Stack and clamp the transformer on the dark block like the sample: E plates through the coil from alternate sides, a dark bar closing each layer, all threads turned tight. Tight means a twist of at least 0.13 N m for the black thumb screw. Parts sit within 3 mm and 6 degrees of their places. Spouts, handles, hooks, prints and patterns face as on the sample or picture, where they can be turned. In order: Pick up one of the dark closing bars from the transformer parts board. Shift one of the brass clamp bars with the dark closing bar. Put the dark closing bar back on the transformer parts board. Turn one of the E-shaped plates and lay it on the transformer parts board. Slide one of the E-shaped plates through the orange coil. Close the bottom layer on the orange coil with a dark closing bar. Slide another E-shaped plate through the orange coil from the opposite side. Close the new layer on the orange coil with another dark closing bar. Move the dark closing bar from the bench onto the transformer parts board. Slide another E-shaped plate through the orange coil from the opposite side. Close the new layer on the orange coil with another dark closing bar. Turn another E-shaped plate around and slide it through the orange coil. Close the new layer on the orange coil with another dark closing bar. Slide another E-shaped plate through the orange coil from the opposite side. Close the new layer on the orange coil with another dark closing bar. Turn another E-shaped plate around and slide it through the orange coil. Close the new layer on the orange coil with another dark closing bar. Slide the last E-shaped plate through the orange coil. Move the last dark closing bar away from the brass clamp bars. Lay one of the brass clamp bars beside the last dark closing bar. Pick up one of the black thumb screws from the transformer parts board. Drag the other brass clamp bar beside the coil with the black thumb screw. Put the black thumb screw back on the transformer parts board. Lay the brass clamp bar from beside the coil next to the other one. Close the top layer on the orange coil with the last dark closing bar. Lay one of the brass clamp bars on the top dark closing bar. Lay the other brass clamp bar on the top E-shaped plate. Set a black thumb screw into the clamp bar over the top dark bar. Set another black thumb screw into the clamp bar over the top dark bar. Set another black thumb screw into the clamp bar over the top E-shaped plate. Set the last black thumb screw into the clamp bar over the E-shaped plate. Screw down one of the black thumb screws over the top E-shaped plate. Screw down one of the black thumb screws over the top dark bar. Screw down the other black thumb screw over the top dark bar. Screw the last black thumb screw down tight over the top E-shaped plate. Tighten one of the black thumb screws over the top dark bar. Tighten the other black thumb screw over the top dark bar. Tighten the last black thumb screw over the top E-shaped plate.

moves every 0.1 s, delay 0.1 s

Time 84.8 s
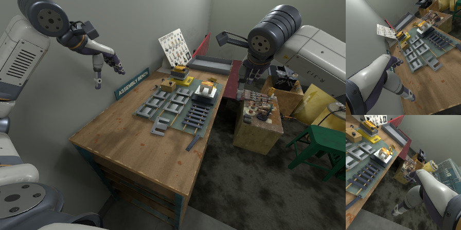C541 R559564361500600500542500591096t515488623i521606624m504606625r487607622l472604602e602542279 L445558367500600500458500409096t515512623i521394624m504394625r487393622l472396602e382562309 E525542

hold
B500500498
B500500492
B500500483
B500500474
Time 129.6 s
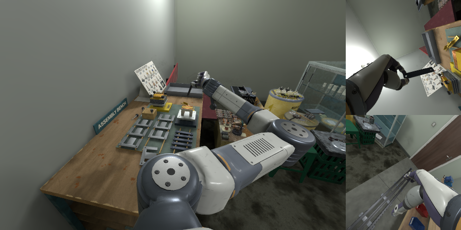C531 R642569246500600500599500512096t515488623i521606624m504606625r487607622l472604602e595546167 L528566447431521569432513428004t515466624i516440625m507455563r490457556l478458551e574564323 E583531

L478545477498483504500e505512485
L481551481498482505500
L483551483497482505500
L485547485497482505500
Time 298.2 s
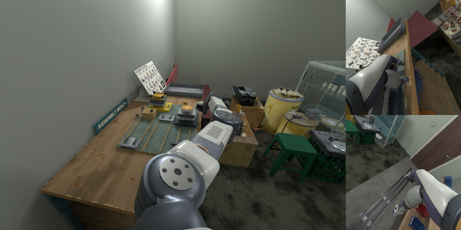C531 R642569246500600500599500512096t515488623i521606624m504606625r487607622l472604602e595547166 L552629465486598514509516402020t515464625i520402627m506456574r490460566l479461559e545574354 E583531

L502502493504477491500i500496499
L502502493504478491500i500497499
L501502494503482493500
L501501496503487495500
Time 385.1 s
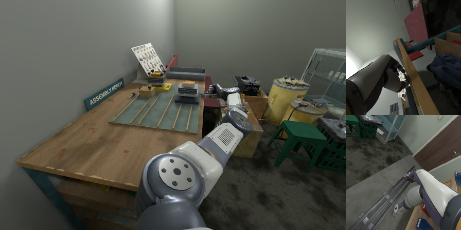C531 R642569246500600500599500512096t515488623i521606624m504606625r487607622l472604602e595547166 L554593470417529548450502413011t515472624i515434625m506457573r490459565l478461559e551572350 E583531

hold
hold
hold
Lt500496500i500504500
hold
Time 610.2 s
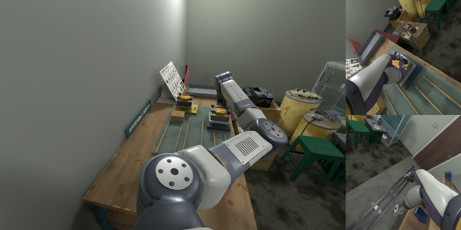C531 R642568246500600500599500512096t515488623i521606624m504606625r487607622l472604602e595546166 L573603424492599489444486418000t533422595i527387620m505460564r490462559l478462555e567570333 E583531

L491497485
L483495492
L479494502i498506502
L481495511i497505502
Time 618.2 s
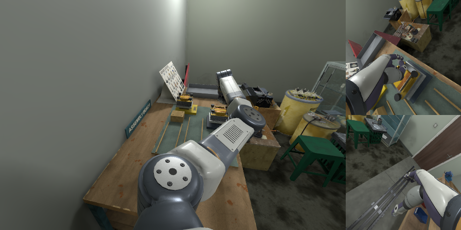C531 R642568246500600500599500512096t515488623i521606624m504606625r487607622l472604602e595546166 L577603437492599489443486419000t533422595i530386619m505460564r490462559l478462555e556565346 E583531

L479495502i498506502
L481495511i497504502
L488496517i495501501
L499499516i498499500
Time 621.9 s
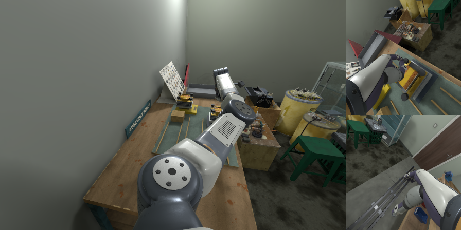C531 R642568246500600500599500512096t515488623i521606624m504606625r487607622l472604602e595546166 L575602443492599488443486419000t533422595i527390621m505460564r490462559l478462555e551563351 E583531

L502501482i503502501
L492498485i503503502
L483496491
L479495501i499506503
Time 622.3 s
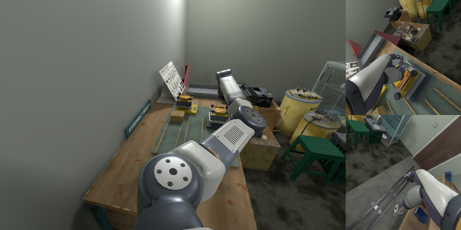C531 R642568246500600500599500512096t515488623i521606624m504606625r487607622l472604602e595546166 L576603437492599489443486419000t533422595i531385619m505460564r490462559l478462555e557566345 E583531

L480495510i497507503
L486496517i495506503
L493499520i492503502
L506503515i495501500
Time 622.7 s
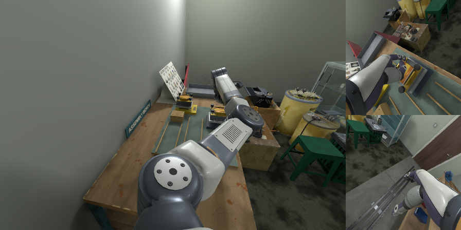C531 R642568246500600500599500512096t515488623i521606624m504606625r487607622l472604602e595546167 L570601440492599489442486420000t533422595i534395623m505460564r490462559l478462555e554565348 E583531

L516504507i497498499
L520504497i499496498
L517504490i500496499
L510503484i503497499e518505483
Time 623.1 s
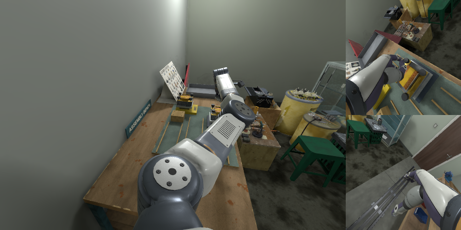C531 R642568246500600500599500512096t515488623i521606624m504606625r487607622l472604602e595546166 L575602443492599488443486419000t533422595i526393622m505460564r490462559l478462555e551563351 E583531

L502501482i503501500
L492498485i503504502
L483496491i502505502
L478495501i500506502
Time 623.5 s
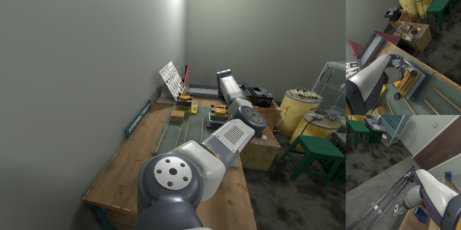C531 R642568246500600500599500512096t515488623i521606624m504606625r487607622l472604602e595546166 L576603437492599489443486419000t533422595i530384619m505460564r490462559l478462555e557566345 E583531

L479495510i497508503
L486497517i494506503
L493499520i491504502
L501502518i487500501
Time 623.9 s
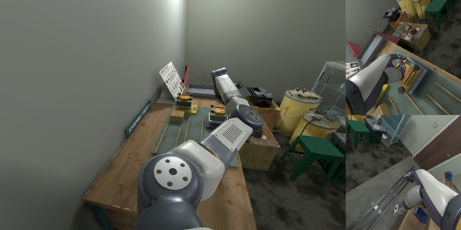C531 R642568246500600500599500512096t515488623i521606624m504606625r487607622l472604602e595546167 L571601439492599488441486421000t533422595i540394622m505460564r490462559l478462555e555565348 E583531

L505505515i486496500
L503506512i486492499
Li486492499
Li487481496
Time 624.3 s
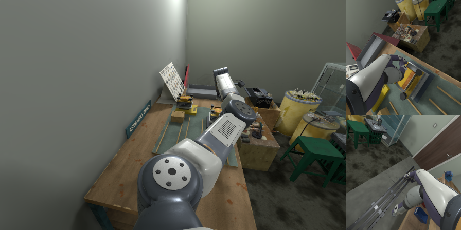C531 R642568246500600500599500512096t515488623i521606624m504606625r487607622l472604602e595546168 L576601442493599488440486421000t533422595i535408625m505460564r490462559l478462555e551563353 E583531

Li487478495
Li487476494
L492507507i487474493
L493506494i490473492
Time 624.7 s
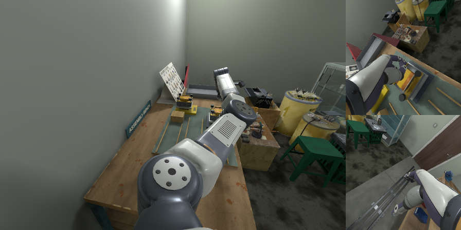C531 R642568246500600501599500512096t515488623i521606624m504606625r487607622l472604602e595546168 L576600442493599488439487422000t533422595i531408626m505460564r490462559l478462555e551563353 E583531

L494506484i488473491
L496503487i487477490
L497498495i489483491
L497490501i490487492e502492499
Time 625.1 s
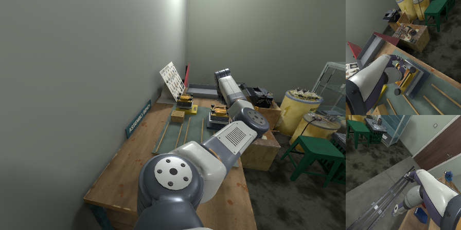C531 R642568246500600500599500512096t515488623i521606624m504606625r487607622l472604602e595546167 L575601435493599489441487420000t533422595i524389621m505460564r490462559l478462555e559567344 E583531

L496486503
L496489503i498495497
Li511507504
Li512512507
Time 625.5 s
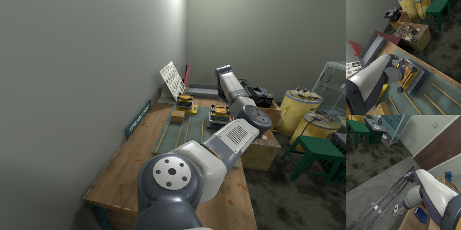C531 R642568246500600500599500512096t515488623i521606624m504606625r487607622l472604602e595546166 L575597435492599489443486419000t533422595i516377614m505460564r490462559l478462555e560564343 E583531

Li509509505
Li504507503
hold
L499499500500497500500i500502501
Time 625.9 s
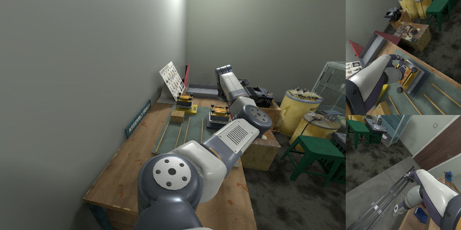C531 R642568246500600500599500512096t515488623i521606624m504606625r487607622l472604602e595546166 L574597435492599489443486419000t533422595i529388621m505460564r490462559l478462555e559564343 E583531

L497498501500492500500
L495498503500486500500
L493500504500480500500
L492501505500475500500
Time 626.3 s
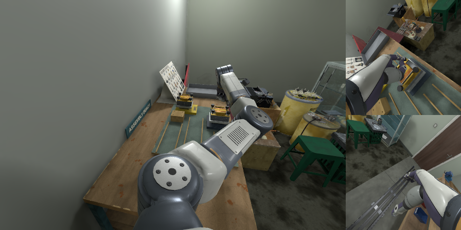C531 R642568246500600500599500512096t515488623i521606624m504606625r487607622l472604602e595546166 L573597435493599488452486413000t533422595i529390622m505460564r490462559l478462555e560564343 E583531

L492501507500471500500
L492501509500470500500
L492502510500469500500
L494502510500472500500
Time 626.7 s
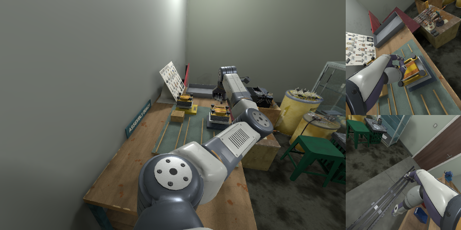C531 R642568246500600500599500512096t515488623i521606624m504606625r487607622l472604602e595546166 L570597438499599486490486402000t533422595i529390622m505460564r490462559l478462555e560566342 E583531

L496501510500475500500
L497502508500479500500
L498503506500482500500
L499506504500489500500
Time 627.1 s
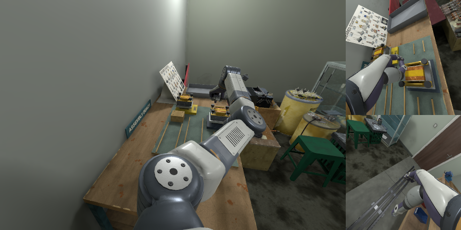C531 R642568246500600500599500512096t515488623i521606624m504606625r487607622l472604602e595546166 L568598442504599486526486404000t533422595i529390622m505460564r490462559l478462555e556565346 E583531

L500508502500495500500
L500508500
L500505500
hold
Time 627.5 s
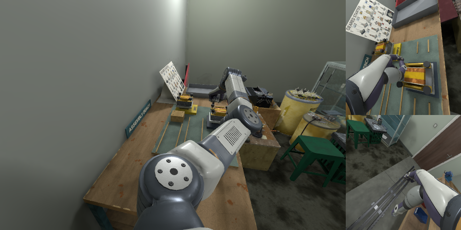C531 R642568246500600500599500512096t515488623i521606624m504606625r487607622l472604602e595546166 L568601443505599487536486408000t533422595i529390622m505460564r490462559l478462555e555566347 E583531

L500501500
hold
hold
L506499492
L511498485e515502485
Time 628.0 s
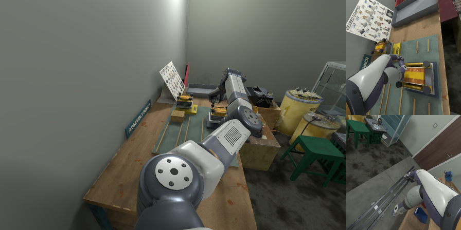C531 R642568246500600500599500512096t515488623i521606624m504606625r487607622l472604602e595546166 L568601443505599487536486408000t533422595i529390622m505460564r490462559l478462555e555566347 E583531

L508498481
L500499483
L490502488
L483504494
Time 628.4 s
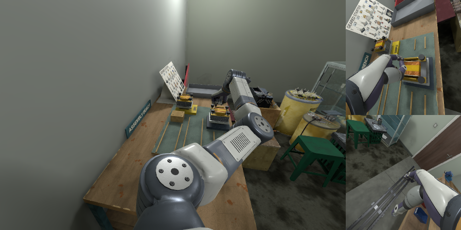C531 R642568246500600500599500512096t515488623i521606624m504606625r487607622l472604602e595546167 L570601436505599487535486408000t533422595i529390622m505460564r490462559l478462555e561569341 E583531

L482505502
L485505509
L492503514
L500502517
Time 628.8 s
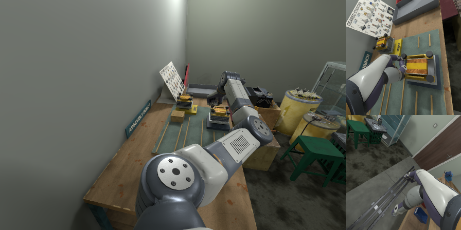C531 R642568246500600500599500512096t515488623i521606624m504606625r487607622l472604602e595546167 L563603437505599487536486408000t533422595i528393623m505460564r490462559l478462555e561572341 E583531

L510499514i502496498
L518497508
L522495499i504497499
L520494490i504501501
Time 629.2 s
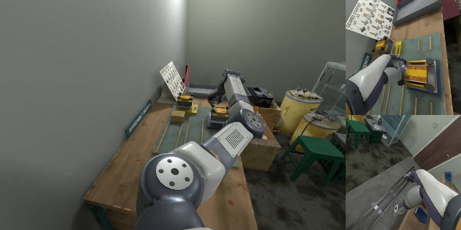C531 R642568246500600500599500512096t515488623i521606624m504606625r487607622l472604602e596546166 L567602441505599487536486408000t533422595i527385619m505460564r490462559l478462555e557568345 E583531

L512495484i503503501
L501498483i501503501
L490502488i499503501
L484505494
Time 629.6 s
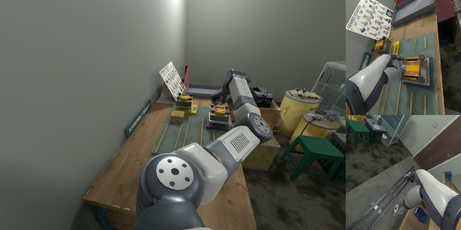C531 R642568246500600500599500512096t515488623i521606624m504606625r487607622l472604602e595546167 L570601436505599487536486408000t533422595i531388620m505460564r490462559l478462555e560569341 E583531

L482506502
L485505509
L491503514
L499502517i500495498
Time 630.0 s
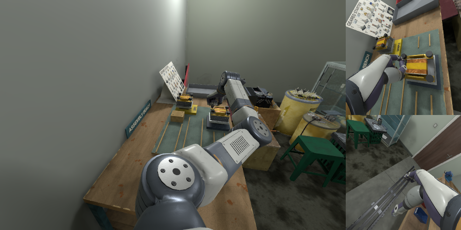C531 R642568246500600500599500512096t515488623i521606624m504606625r487607622l472604602e595546167 L564602437505599487535486408000t533422595i528395623m505460564r490462559l478462555e560572341 E583531

L510499515i501495498
L518497509i503494498
L522495499i503497499
L520494490i503501501
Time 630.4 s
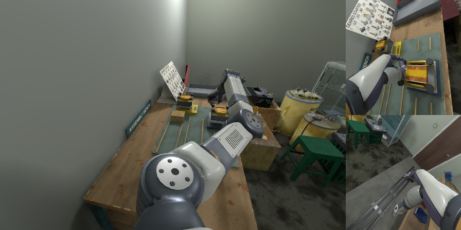C531 R642568246500600500599500512096t515488623i521606624m504606625r487607622l472604602e595546166 L567602441505599487536486408000t533422595i527385619m505460564r490462559l478462555e557569345 E583531

L512495483i503503501e515500486
L501498483i501504501
L490502488i500503501
L484505494i499502501
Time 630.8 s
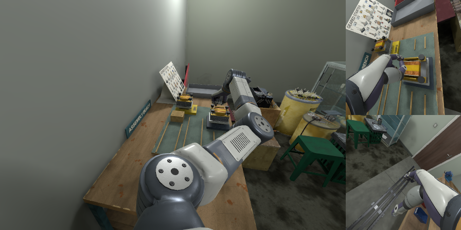C531 R642568246500600500599500512096t515488623i521606624m504606625r487607622l472604602e595546167 L570601436505599487536486408000t533422595i530388620m505460564r490462559l478462555e561569341 E583531

L483506502
L485505509i499501500
L491503515
L499501517
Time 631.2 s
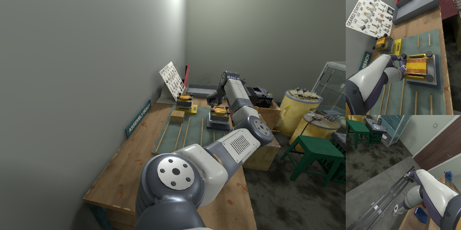C531 R642568246500600500599500512096t515488623i521606624m504606625r487607622l472604602e595546167 L564603437505599487535486408000t533422595i528395623m505460564r490462559l478462555e561572340 E583531

L509499515
L518496509i503493498
L523495499i503494498
L521494490i503500500
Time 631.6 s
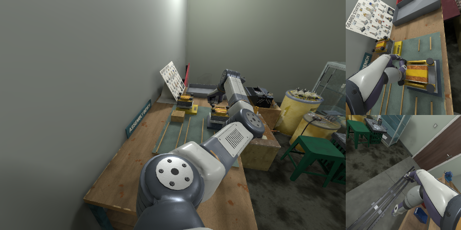C531 R642568246500600500599500512096t515488623i521606624m504606625r487607622l472604602e596546166 L567602441505599486536485408000t533422595i526385619m505460564r490462559l478462555e557568345 E583531

L512495484i503502501
L501498483i502503501
L490502488i501504502
L484505494i499504502
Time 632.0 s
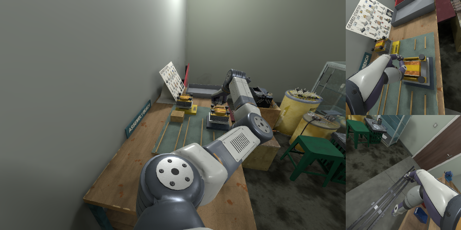C531 R642568246500600500599500512096t515488623i521606624m504606625r487607622l472604602e595546167 L570601436505599487536486408000t533422595i530386620m505460564r490462559l478462555e561569341 E583531

L483505503
L485504509
L491503514
L499503517i499498499
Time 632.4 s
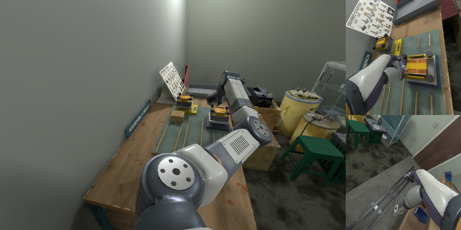C531 R642568246500600500599500512096t515488623i521606624m504606625r487607622l472604602e595546167 L563602437505599487535486408000t533422595i528394623m505460564r490462559l478462555e561572341 E583531

L510500515i501498499
L517498510i502497498
L516497504i503496498
Li504500500
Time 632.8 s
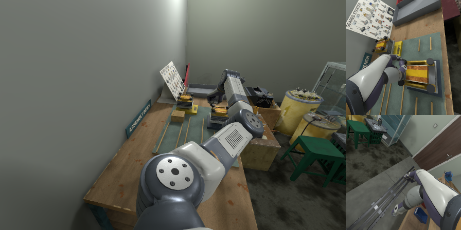C531 R642568246500600500599500512096t515488623i521606624m504606625r487607622l472604602e596546166 L567602442505599487536486408000t533422595i525387620m505460564r490462559l478462555e557569345 E583531

Li504501500
Li504502501
Li503503501
L503500499
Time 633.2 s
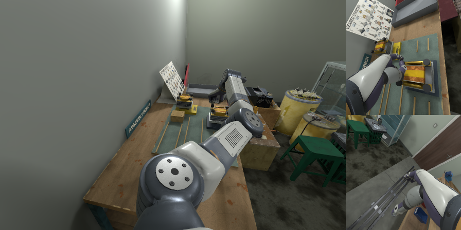C531 R642568246500600500599500512096t515488623i521606624m504606625r487607622l472604602e595546166 L568602442505599487536486408000t533422595i531386619m505460564r490462559l478462555e556568346 E583531

L508498494i500504502
L511496489i499504502
L507496485i498504502
L499499484i498501500e514506484
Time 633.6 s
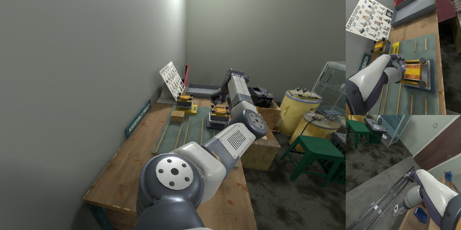C531 R642568246500600500599500512096t515488623i521606624m504606625r487607622l472604602e595546166 L571601439505599487535486408000t533422595i531390621m505460564r490462559l478462555e558568344 E583531

L489503488
L483505495
L482505504i499499500
L486505510
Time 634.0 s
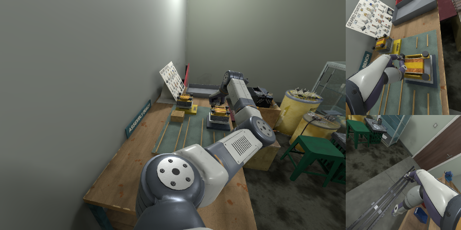C531 R642568246500600500599500512096t515488623i521606624m504606625r487607622l472604602e595546166 L566602435505599487535486408000t533422595i529391621m505460564r490462559l478462555e562571339 E583531

L492503515
L501501516
L511499514i502495498
L518497507i503495498
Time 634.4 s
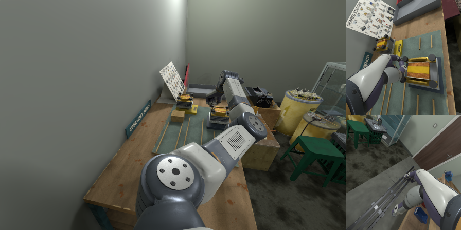C531 R642568246500600500599500512096t515488623i521606624m504606625r487607622l472604602e595546166 L564602440505599487536486408000t533422595i525393622m505460564r490462559l478462555e558570344 E583531

L522495498i504497499
L520494489i504502501
L511496483i503503501
L500499483i502504501
